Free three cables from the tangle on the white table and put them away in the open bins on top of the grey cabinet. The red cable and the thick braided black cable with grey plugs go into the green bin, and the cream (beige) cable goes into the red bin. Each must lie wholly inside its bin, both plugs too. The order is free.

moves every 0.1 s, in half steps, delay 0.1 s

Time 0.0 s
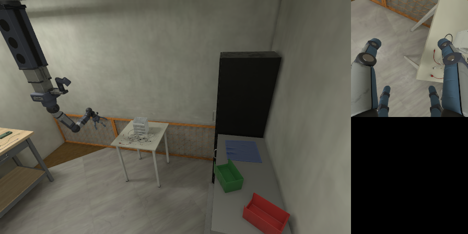C530 R244798735525593525575497434150t500414647i586500647m500586647r414500647e207765663

hold
Ri503500499r497500499
Ri511500495r489500495
Ri517500491r483500491
Ri519500489r481500489
Ri514500491r486500491
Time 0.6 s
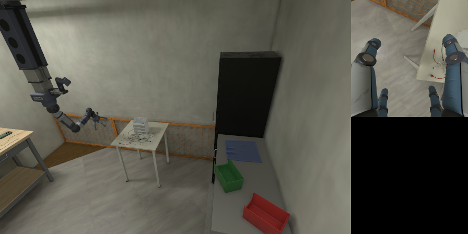C530 R244798735525593525575497434150t500414647i597500641m500586647r403500641e207765663

Ri512500491r488500491
Ri509500493r491500493
hold
Ri504500497r496500497
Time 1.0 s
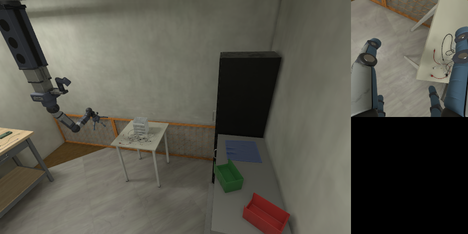C530 R244798735525593525575497434150t500414647i612500631m500586647r388500631e207765663

B503501501
B510502503
B521504506
B531506510
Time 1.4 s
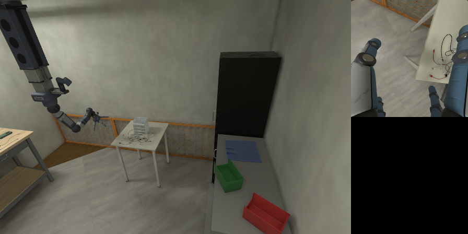C530 R246798735525593526576497435150t500414647i615500629m500586647r385500629e208765663

B541507513
B548509515
B555511517
B560512519
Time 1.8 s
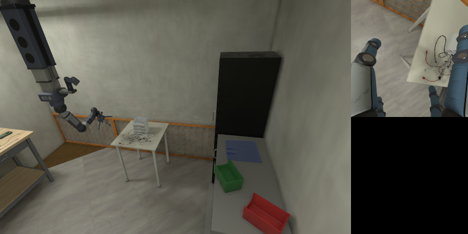C530 R261798737524593527578497438150t500414647i615500629m500586647r385500629e224765663

B563512520
B565513521
B565513521
B563513520
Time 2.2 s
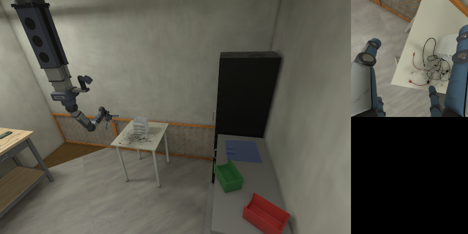C530 R283798740523593528582497443150t500414647i615500629m500586647r385500629e251765664

B560512519
B555511518
B548509516
B541508513
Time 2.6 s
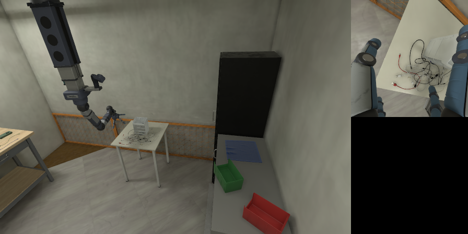C530 R304798744521593529585497448150t500414647i615500629m500586647r385500629e276765667

B532506510
B523504507
B512502504
hold
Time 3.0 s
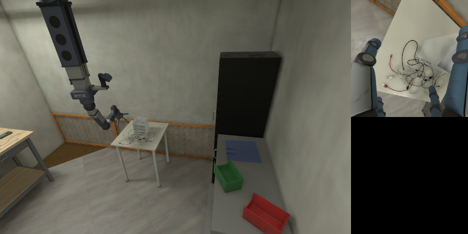C530 R313798747520593530587497450150t500414647i615500629m500586647r385500629e290765669

hold
hold
hold
hold
R503502503499496501500t500503500m500497500
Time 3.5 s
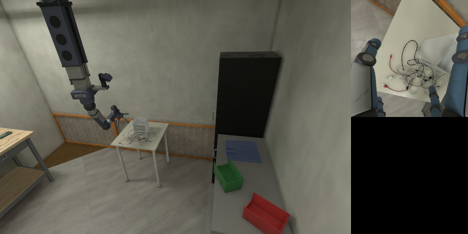C530 R313798747520593530587497450150t500414647i615500629m500586647r385500629e291765669

R505506507495492503500t500507500m500494500
R508510509490486505500t500510500m500491500
R509514514488480508500t500511500m500490500
R509518516488476508500t500509500m500489500
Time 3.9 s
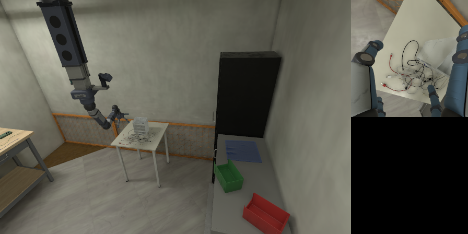C530 R314800748516595527590497456143t500421647i615500629m500580647r385500629e291764671

R510520519486474506500t500507500m500489500
R508518521486472504500t500505500m500489500
R507514528492474500500t500505500m500489500
R506512532497478497500t500506500m500489500
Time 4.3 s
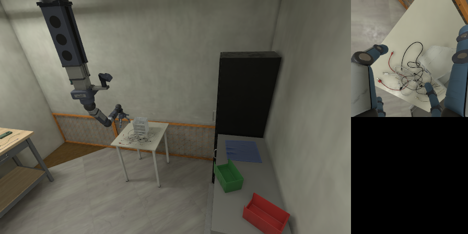C530 R316804752506598519597499474119t500431647i615500629m500567647r385500629e293761678

R506508532501480496500t500507500m500489500
R506504527503486497500t500508500m500489500
R504502520503492497500t500508500m500489500
Rt500508500m500488498
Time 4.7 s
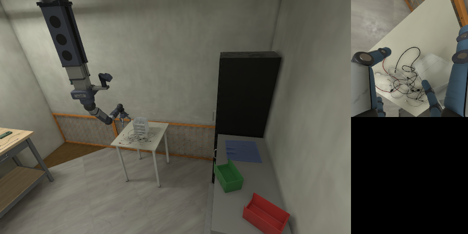C530 R317806758506598519599497488099t500439647i615500629m500554647r385500629e295757683

Rt500508500m500488494
R500500500t500507500m500488490
Rt500508500m500489488
Rt500509498m500490491
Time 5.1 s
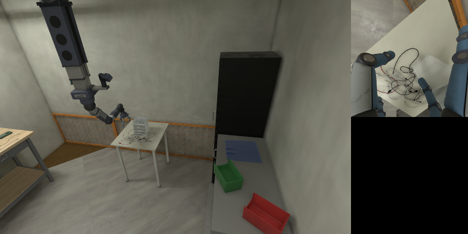C530 R317806760506598520599496490074t500449647i615500629m500539642r385500629e295757684

Rt500511494m500490495
Rt500511490m500489498
R500508500t500511488m500490499e500508500
R500522500t500510491m500495500e500522500
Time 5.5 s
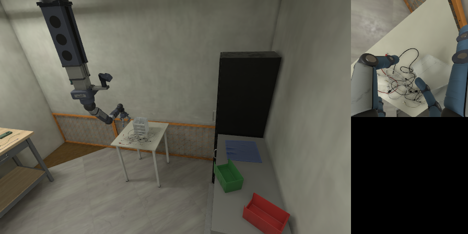C530 R317806760506598520599496490050t500461642i615500629m500527633r385500629e295757684

R500536500t500509495m500495500e500534500
R500546500t500507498m500495500e500540500
R500550500t500506500e500542500
R500546500t500505500e500542500
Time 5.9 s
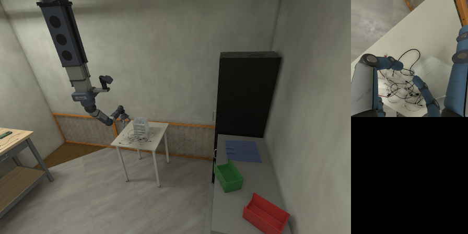C530 R317814760506598520599496490031t500473633i615500629m500520633r385500629e295763684

R500540500t500505500e500540500
R500538500t500505500e500540500
R500538500t500505500e500540500
R500540500t500500499m500499499e500540500
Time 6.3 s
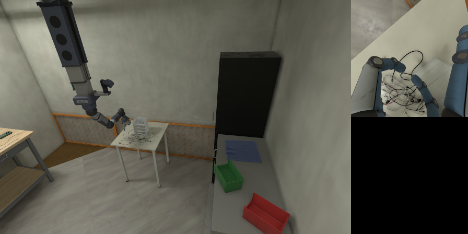C530 R317823760506598520599496490022t500479633i615500629m500517633r385500629e295772684

R500538500t500502498i498500502m500495497r502500502e500540500
R500540500t500504497i494500505m500492495r506500505e500540500
R500540500t500500501i500500499m500501501r500500499e500540500
R500538500t500501500i501500499m500500501r499500499e499540501
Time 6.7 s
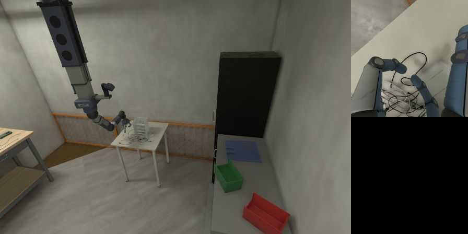C530 R317832760506598520599496490015t500482631i613500631m500513630r387500631e295781684

R500528500t500500502i504500497m500505503r496500497e500540503
R500516500e500526503
hold
hold
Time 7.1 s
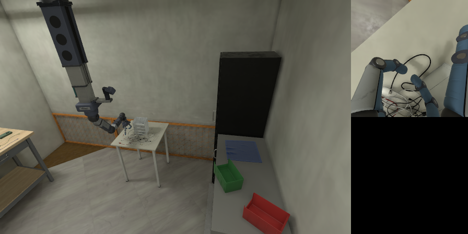C530 R317838760506598520599496490016t500483632i615500629m500515632r385500629e295789684

hold
hold
R500512500492502503500
R500528503483506507500
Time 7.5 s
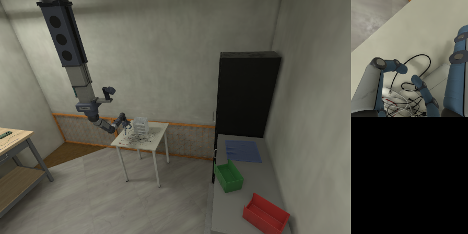C530 R317839760506598519599496490017t500483633i614500630m500517632r386500630e295789684

R500540506476508508500
R499550504472510510500
R499544501481508507500
R499532499
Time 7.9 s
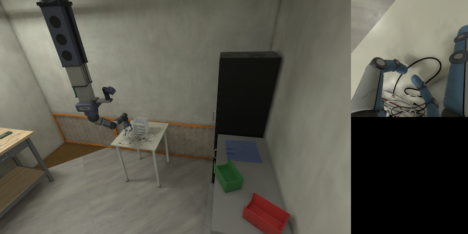C530 R317847760501600503599500485017t500483633i614500630m500517632r386500630e298781694

R500528494
R501522499
R501516501
R500512500
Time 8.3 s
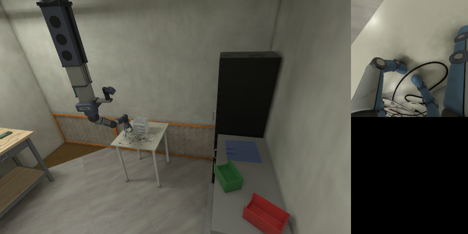C530 R317853760500600500599500483017t500483633i614500630m500517632r386500630e298778697

R500508500
Rt500499501
hold
Rt500498502m501502502
hold
R498508496
R498510496t500500502m501500502
Rt500503502m501497502
Rt500503501
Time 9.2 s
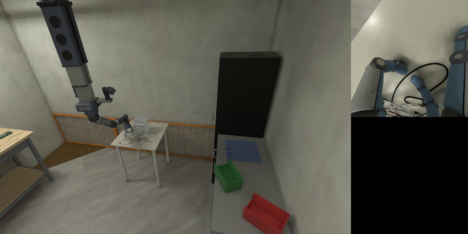C530 R317854760500600501599500483016t500484631i614500630m499516631r386500630e299778697

R498510496t500503501m501497501
Rt500503501m501497501
Rm501497502
Rt500503502m500497502
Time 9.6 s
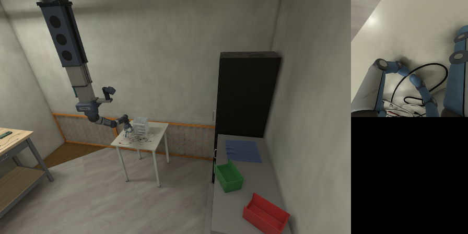C530 R318854760500600501599500483006t500489631i614500630m500511631r386500630e299778697

Rt500503502m500497502
Rt500503502m500497502
Rt500503502m500497502
Rt500504501m500496501
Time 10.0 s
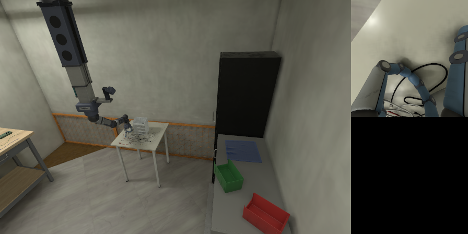C530 R318854761500600501599500483000t500493631i614500630m500507631r386500630e299778697

Rt500502499m500497498
Rt500507494i498500501m500488491r502500501
Rt500512490i495500504m500481485r505500504
Rt500514489i493500506m500479483r507500506
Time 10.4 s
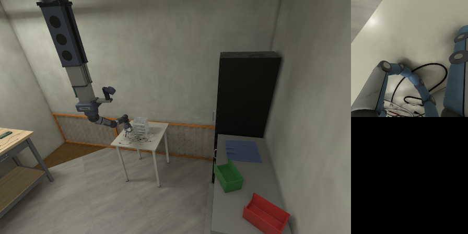C530 R317854761500600501599500483000t500494632i613500631m500507632r387500631e299778697

R498508493i493500505r508500506
R498504493i493500505r508500506
Ri493500505r508500506
R498506496
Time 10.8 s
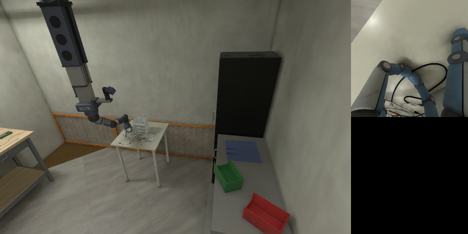C530 R317853760500600500599500483000t500494632i608500635m500507632r391500634e299778697

hold
hold
R498498496
R499490499
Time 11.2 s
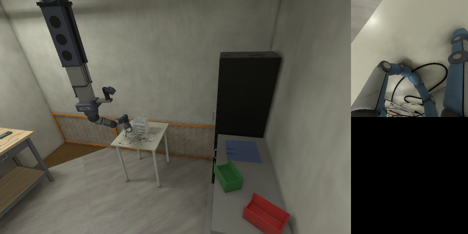C530 R317853760500600500599500483000t500494633i608500635m500507633r391500634e299778697

R500482503501500499500i493500505r507500505
R502472510504500498500i493500504r506500504
R502462515507500498500i495500503
R504452522511500497500
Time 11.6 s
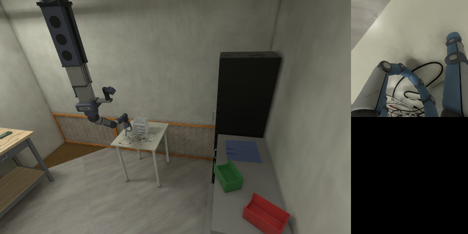C530 R318848761501600502599500483000t500494633i599500641m500507633r399500640e298779696

R504444517511500497500i496500502r502500501
R504436501511500497500r502500501
R505424486514500496500i496500502r502500501
R506414473517500493500i496500502r503500501
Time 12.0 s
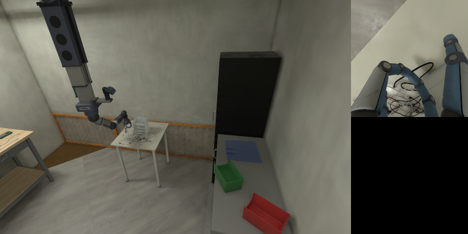C530 R319835764503599512599499483000t500494633i595500643m500507633r402500642e298781694

R506414463522500490500r503500501
R512420457528502490500i497500501r503500502
R520432448529502488500r504500502
R528440442529504486500i498500501r504500502
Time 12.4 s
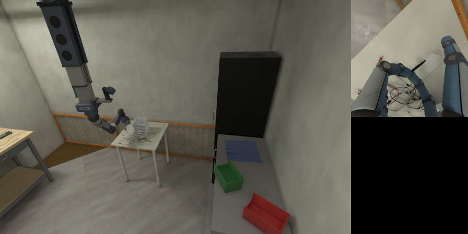C530 R321816756510595530598495482000t500494633i591500645m500507633r405500643e296789684

R535454434523504486500r501500500
R539468435516504488500r501500500
R534480450509504492500i499500500r502500500
R521490468504504496500
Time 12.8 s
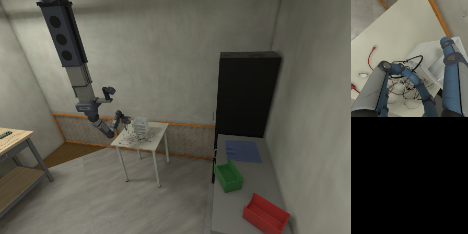C530 R329807743520587545597489478000t500494633i590500645m500507633r408500644e295796670

R511496485r502500501
hold
hold
hold
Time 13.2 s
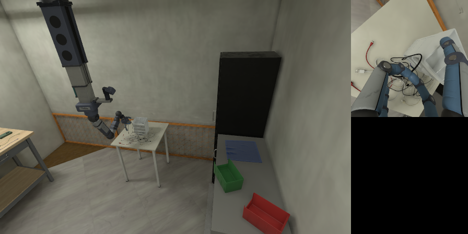C530 R331806740521587545597488477000t500494633i589500645m500507633r410500645e295797667

R500500500
hold
hold
R500494500
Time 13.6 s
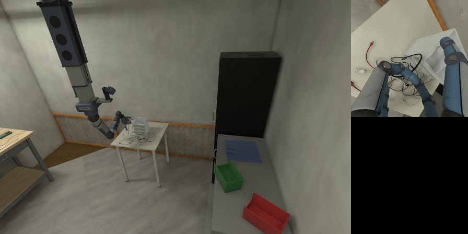C530 R331806740522587545596488477000t500494633i590500645m500507633r411500645e295797668

R500486500e500488500
R500478500e499476499
R500472500e498468496
R500466500e499464499
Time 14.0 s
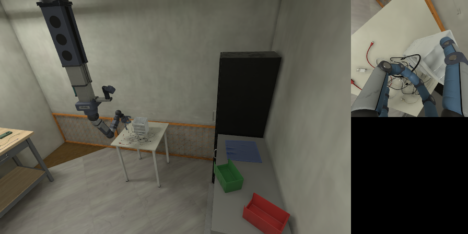C530 R331802740522587545596488477000t500494633i590500645m500507633r411500645e295794668

R500458500e501460501
R500450500e503458505
R500450500e503458505
R500456500e501460501
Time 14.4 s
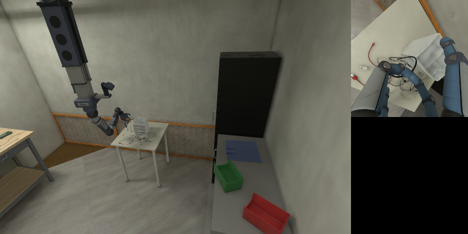C530 R331792740522587545596488477000t500494633i590500645m500507633r411500645e296786668

R500462500e499460499
R500458500e500458500
R500456500e500458500
R501456501e500458500
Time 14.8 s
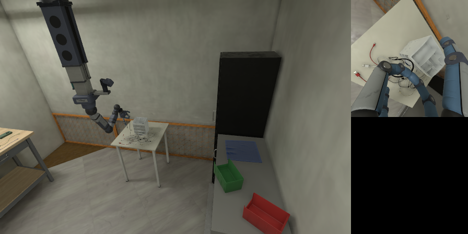C530 R331783740522587545596488477000t500494633i590500645m500507633r411500645e296777669

R500460500e499458499
R500460500e499458499
R500458500e500458500
R500458500e500458500
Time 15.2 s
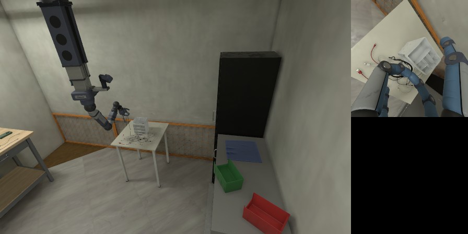C530 R331774740521587545596488477000t500494633i590500645m500507633r411500645e296767669

R500456500e500458500
R500458500e500458500
R501458501e500458500
R500460500e499458499
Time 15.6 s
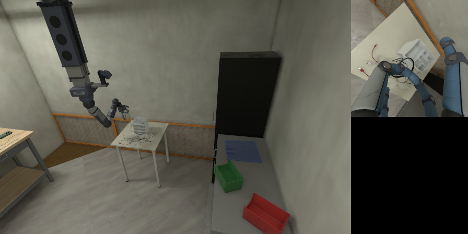C530 R331764740522587545596488477000t500494633i590500645m500507633r411500645e296758669

R500458500e499458499
R500456500e500458500
R500456500e500458500
R500458500e500458500
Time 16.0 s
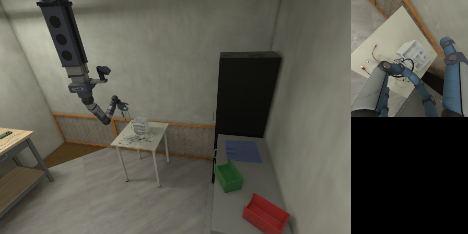C530 R331755740522587545596488477000t500494633i590500645m500507633r411500645e296748669

R500458500e500458500
R500458500e500458500
R500460500e499460499
R500460500e499460499
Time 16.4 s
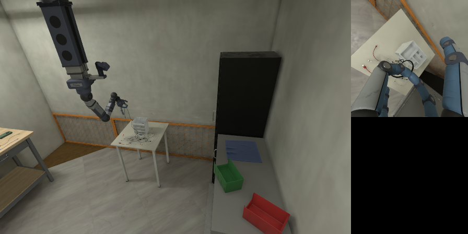C530 R331746740522587545596488477000t500494633i590500645m500507633r411500645e296739669

R500460500e499460499
R500458500e500460500
R500460500e500460500
R499460501e500460500
